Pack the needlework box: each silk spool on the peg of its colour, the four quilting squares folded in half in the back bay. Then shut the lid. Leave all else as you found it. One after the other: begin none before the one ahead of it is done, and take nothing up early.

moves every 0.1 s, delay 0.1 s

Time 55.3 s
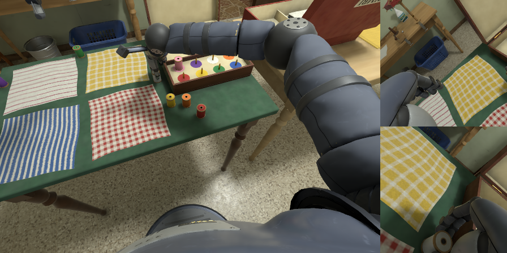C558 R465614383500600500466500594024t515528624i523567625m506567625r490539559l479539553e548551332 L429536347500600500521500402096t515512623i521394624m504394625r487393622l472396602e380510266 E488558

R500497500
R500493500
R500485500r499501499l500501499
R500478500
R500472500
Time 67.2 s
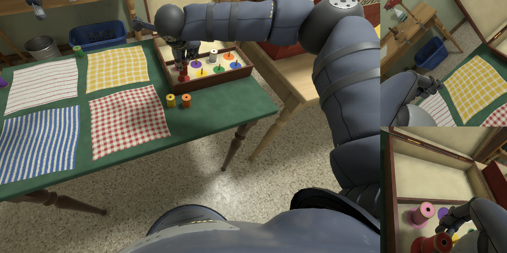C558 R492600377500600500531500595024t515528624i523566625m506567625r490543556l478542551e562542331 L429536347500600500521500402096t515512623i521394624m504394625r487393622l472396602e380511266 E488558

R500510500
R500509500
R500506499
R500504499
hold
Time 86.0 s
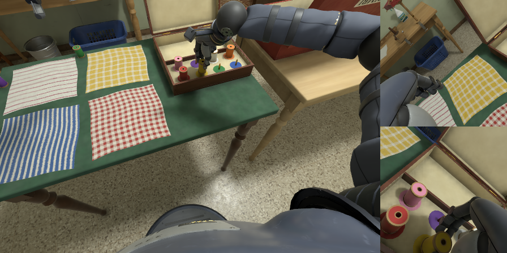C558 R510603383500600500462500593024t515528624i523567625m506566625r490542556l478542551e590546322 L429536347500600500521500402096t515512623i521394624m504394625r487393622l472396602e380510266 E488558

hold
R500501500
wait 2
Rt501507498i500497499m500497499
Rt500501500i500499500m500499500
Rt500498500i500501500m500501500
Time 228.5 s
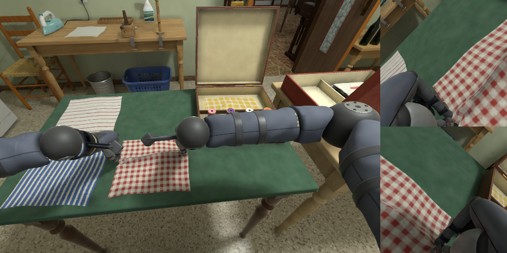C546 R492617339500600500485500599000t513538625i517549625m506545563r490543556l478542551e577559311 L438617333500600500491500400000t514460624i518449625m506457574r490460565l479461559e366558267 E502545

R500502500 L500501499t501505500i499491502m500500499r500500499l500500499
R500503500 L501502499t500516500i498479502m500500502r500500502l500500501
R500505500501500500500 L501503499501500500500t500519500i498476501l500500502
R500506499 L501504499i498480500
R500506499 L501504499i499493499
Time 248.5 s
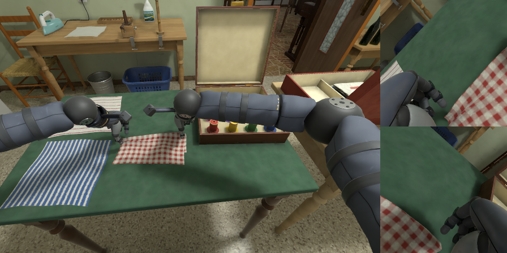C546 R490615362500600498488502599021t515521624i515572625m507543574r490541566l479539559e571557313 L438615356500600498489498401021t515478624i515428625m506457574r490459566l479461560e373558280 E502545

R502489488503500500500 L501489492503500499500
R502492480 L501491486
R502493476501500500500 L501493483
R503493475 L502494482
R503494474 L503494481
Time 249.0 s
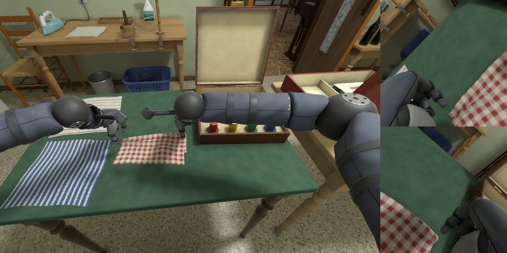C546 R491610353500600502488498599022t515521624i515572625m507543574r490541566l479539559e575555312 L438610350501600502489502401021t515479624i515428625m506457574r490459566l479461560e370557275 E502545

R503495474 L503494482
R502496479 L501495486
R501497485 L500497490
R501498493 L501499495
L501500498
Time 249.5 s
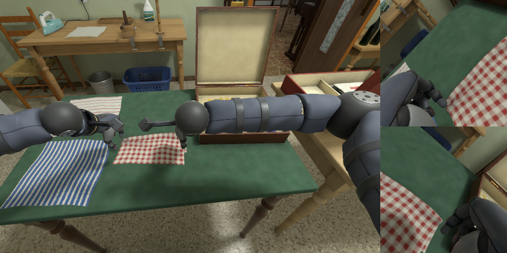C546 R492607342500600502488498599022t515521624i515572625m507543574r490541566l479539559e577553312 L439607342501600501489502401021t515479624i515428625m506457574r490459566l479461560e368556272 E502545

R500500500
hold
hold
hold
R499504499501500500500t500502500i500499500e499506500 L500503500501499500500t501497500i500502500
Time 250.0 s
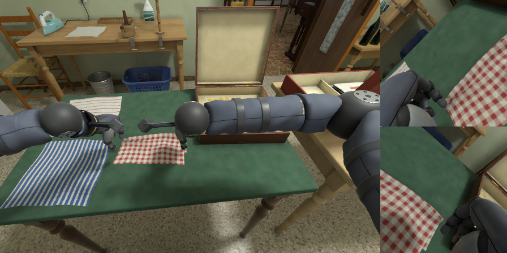C546 R492607342500600502488498599022t515521624i515572625m507543574r490541566l479539559e577553312 L439608342501600501489501401021t515479624i515428625m506457574r490459566l479461560e368556272 E502545

R497508498502500501500t501508499i501493499m500500499r500500499l500500499 L499507499503499500500t501492499i501507499m500500499r500500499l500500499
R494514496504499501500t500503500i500498500m499500500r499500500l501500500 L498514497505498500500t500497500i500502500m499500500r499500500l500499500
R493518495507498501500t501508499i501493499m500500498r500500499l500501499 L497519496507497500500t500502500i500499500m500500501l500499500
R492521494508498501500t500497501i500503501m500500501r500500501l500500501 L497522496508497500500m500500501r500500501l500500501
R492521495507499501500 L497521497507497499500
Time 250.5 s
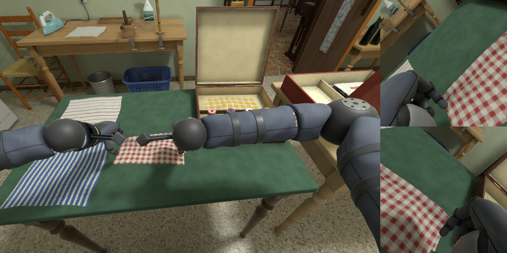C546 R489615341498599511486488598012t516528624i516567625m506543573r490541565l479539559e575559312 L438616341500599511494511401018t515476624i516430625m506457574r490459566l479460560e367559269 E502545

R494519497505499501500i499504501 L498518497506497499500i499499500
R496515498504499500500 L499515498504498500500
R499511498 L499511499
R500508499 L500508500
R501505501 L500505500
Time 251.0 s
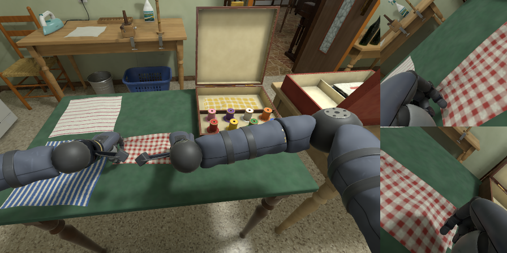C546 R487623340498598517485483597019t515523625i515571626m506543574r490541566l478539560e572564312 L437623340501598517497517402019t515477624i515429625m506457574r490460566l479461560e367563268 E502545

R500503500 L500503500
hold
R500501500 Lt500500501
Rt500499500
L500502500
hold
R500501499t500498500 L500502498t500501500
R500501498 L500502495
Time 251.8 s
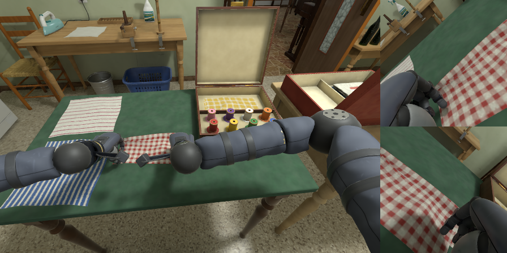C546 R487623340498598517485483597018t515524624i515571626m506543574r490541566l478539560e572565312 L437623340501599517497517402018t515476624i515429625m506457574r490460566l479461560e367563268 E502545

R501501496 L501502491t500502500
R501500494 L501501487t500504501
R501500493t500497501 L501501486
R501500493t500497501 L500501486t500505501
R501501493 L501502486t500505500
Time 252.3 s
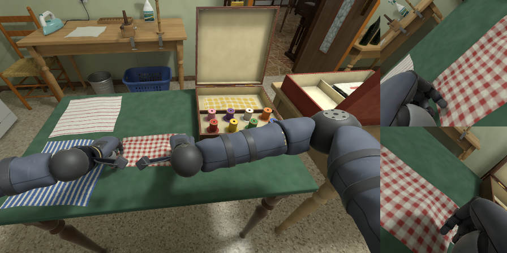C546 R488623337498598517485483597019t515524624i515571626m506543574r490541566l478539560e572565312 L438623335501598517497518402017t515475624i515429625m506457574r490459566l479461560e366563265 E502545

R500501493t500497500 L501502486t500506500
R500501495 L501502488
R500501497 L500501492t500506501
Rt500496501 Lt500506501
L500502499500500500500
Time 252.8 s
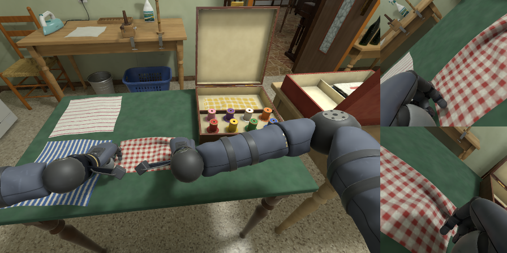C546 R488623334498598517485483597018t515524624i515571626m506543574r490541566l478539560e572565312 L438623329501598517496517402019t515477624i515429625m506457574r490460566l479461560e365562263 E502545

L500502499
Lt500505501
Rt499495500
hold
R500501500498500500500 L499502500498500500500
R500502500496500500500 L500503500495500500500t500505501
R500502502493500499500 L500504501492500500500e502495508
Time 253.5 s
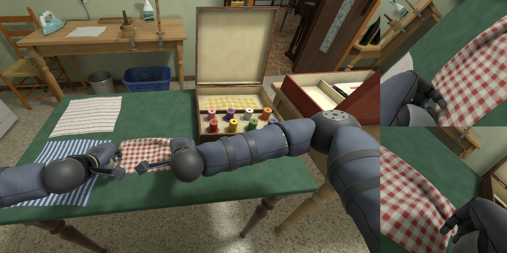C546 R488623334497599515485485598020t515522624i515571626m506543574r490541566l478539560e572565312 L438623329501599516496516401019t515477624i515429625m506457574r490460566l479461560e365562263 E502545

R500503502491500498500 L500504501491500501500
R499503502492500499500 L500504501492500501500
R499502501494500499500 L500504500494500500500t499506501
Rt500497501 L500503499
R500501500
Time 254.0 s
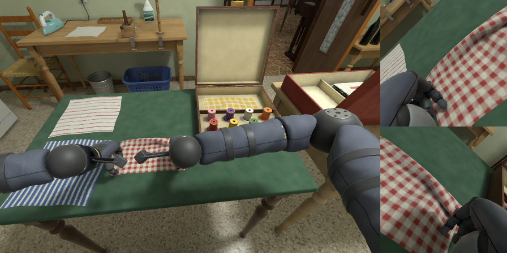C546 R488624335500600502485498599020t514522624i515571626m506543574r490541566l478539560e572564312 L438624330500600503496503400019t515477625i515429625m506457574r490460566l479461560e366560267 E502545

L500502499499500500500t500506501
Rt501497501
hold
Rt501503500i500495500 Lt500497500i500503500
Rt500506500i500494500 Lt500494499i500504500
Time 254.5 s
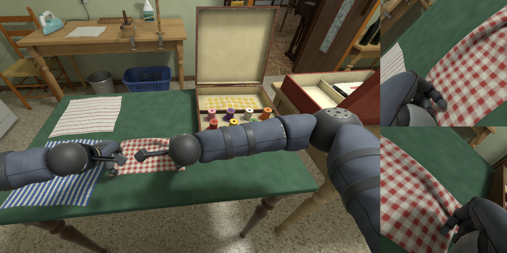C546 R488624335500600502485498599020t515522625i515570626m506543574r490541566l478539560e572564312 L438624330501600502496502400020t515478625i515429625m506457574r490460566l479461560e366560267 E502545

Rt500506500i500494500 Lt500493499i500504500
Rt500506500i500494500 Lt500494499i500504500
Rt501507500i501494500 Lt500495500i500504500
Rt501508499i501493500 Lt500496500i500504500
Rt501509499i501494500 Lt500495500i500504500
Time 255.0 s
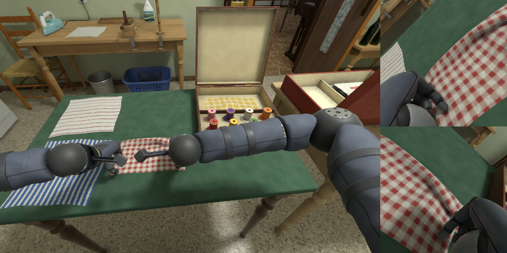C546 R488624334500600502485498599010t514527625i516561626m506543574r490541566l478539560e572564312 L438624330501600502496502400011t515473625i515435625m506457574r490460566l479461560e366560267 E502545

Rt500508499i500494500 Lt500494500i500504500
Ri500494499 Lt500494500i500505500
Rt500506500i501493499 Lt501493499i501505500
Rt500506500i501494499 Lt501492499i501505500
Rt500507500i501495499 Li501505500
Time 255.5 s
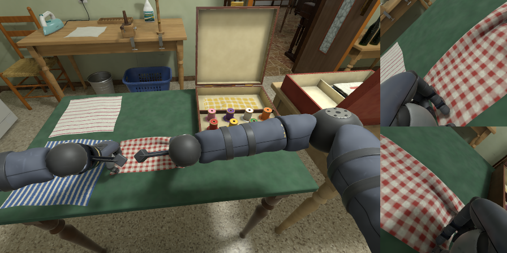C546 R488624334500600502485498599000t515535625i517552626m506543574r490541566l478539560e572564312 L438624330501600502496502400002t515467625i516442625m506457574r490460566l479461560e366560267 E502545

Rt500509499 Lt500495500i500505500
Rt500508498 Lt500495500i500505500
Rt501515495i501490496m500500498r500500498l500500498 Lt500495500i501505499
Rt502521492i503484493m500500497r500500497l501500497 Lt500493500i501505499
Rt502524492i503481492m500500497r500500497 Lt500492499i501504499
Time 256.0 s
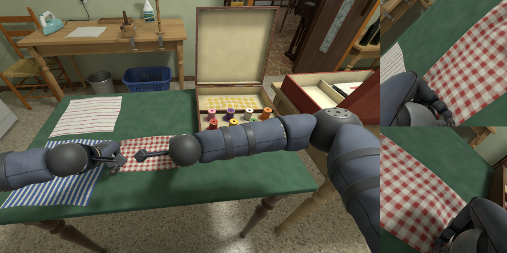C546 R488624335500600502485498599000t515537626i517549625m506543573r490541565l478539559e572564312 L438624330501600502496502400000t515462625i517449625m506457574r490460566l479461560e366560267 E502545

Rm500500497r500500497l501501497 Lt500491499
Rm500500497r500500497 Lt501492497i501505498r500500499l500500499
Rt502524491m500500497r500500497l501501498 Lt501485495i502513495m500500497r500500497l500500497
Ri502481491m500500497r500500497l500500498 Lt502477492i503519492l501500497
Rm500500497l500500498 Lt502477492i503520492m500500497r500500497l501499497
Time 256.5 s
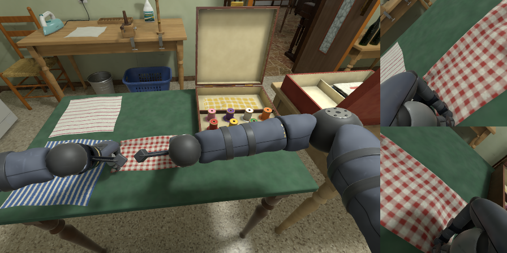C546 R488624335500600502485498599000t515538626i518550625m506543568r490540560l479540555e572564312 L438624330501600502496502400000t515459626i517449625m506457573r490460564l478461558e366560267 E502545

Rm500500497r500501497l500500498 Lm500500497r500500497l501499497
Rm500500497l500501498 Lt503477492i504520491m500500497r500500497
Rm500501498 Lt504476491i504520491m500500497r500500497l500500498
Rm500501498r499501499l500501499 Lm500500497r500500497l500500498
Rm500501499l500501499 Lm500500497l500500498
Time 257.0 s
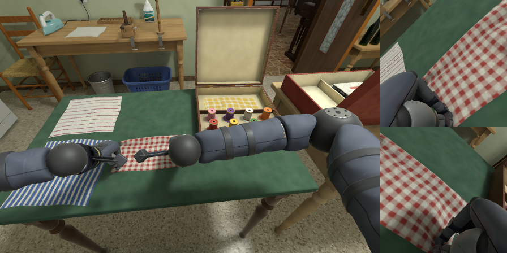C546 R488624334500600502485498599000t514539625i517551625m506544564r490541557l479541552e572564312 L438624330501600502496502400000t513458626i517450625m506457568r490460560l479460554e366560267 E502545

Rm500501499r499501499 Lm500500497r500499497l500499498
Rr500501499 Lm500500497
Lm500499498l500499499
Lm500499498r499499499l500499499
Lm500499499
Lr500498499
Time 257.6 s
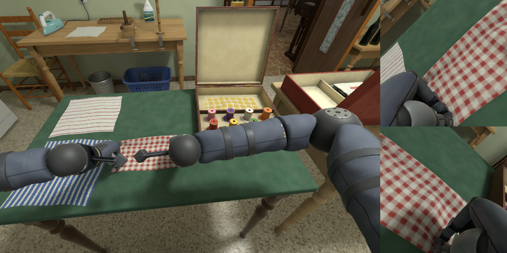C546 R488624334500600502485498599000t514539625i517551625m506545563r490543556l478542551e572564312 L438624330501600502496502400000t513458626i517450625m506455563r490457556l478458551e366560267 E502545

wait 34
Lt504482494i503515494m500500501r499501501l500501501
Lt502500498i500498499m500501505r499501502
Lt502515499i498482501m500500506r500502505l501503505
Lt502519499i498479501m500501508r500502509l501502505
L500502500t501520500i499483500m500501506
Lt500516499i499490499l500500502
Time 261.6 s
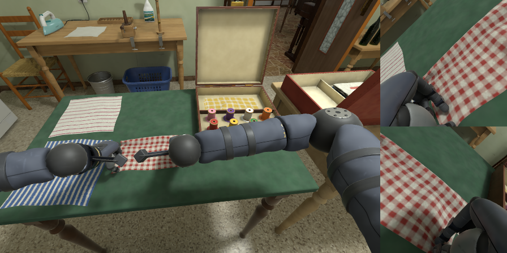C546 R488624334500600502485498599000t514539625i517551625m506545563r490543556l478542551e572564312 L438624330501600502496502400014t515473624i515431626m506457572r490460564l479461556e366560267 E502545

Lt500512499i500494499m500500502l500500502
Li500498500
Li500501500l501500502
Lt500503501
Lt500501501
Lt500499501
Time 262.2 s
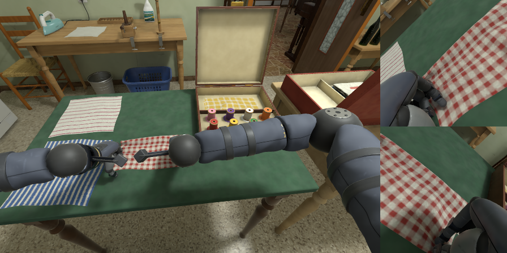C546 R488624334500600502485498599000t514539625i517551625m506545563r490543556l478542551e572564312 L438624330501600502496502400026t515484624i515427625m506457574r490460566l479461559e366560267 E502545

Lt500499501
Lt500498501
Lt500497500
Lt500497500
Lt500496500
hold
Lt501495500
hold
Lt501494500
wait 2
Lt500495499
hold
L500502502499500500500
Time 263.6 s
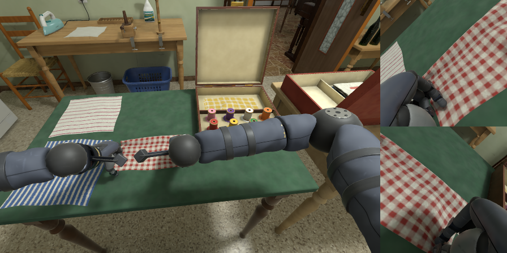C546 R488624335500600502485498599000t514539625i517551625m506545563r490543556l478542551e572564312 L438624329501600502496502400020t515477624i515427625m506457574r490460566l479461559e366560267 E502545

L500503502498500501500
L500502502498500501500t500499500
hold
Lt500502500
Lt500503500i500499501
Lt500499500i500500501
Lt500496500i500504500
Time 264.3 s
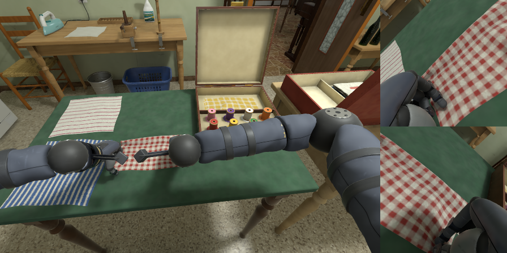C546 R488624334500600502485498599000t514539625i517551625m506545563r490543556l478542551e572564312 L438624330500600500496500400020t515478624i515428625m506457574r490460566l479461559e366560268 E502545

Li500505500
Lt500496500i500505500
Lt500497500i500505500
Lt500497500i500506499
Lt500497500i501507499
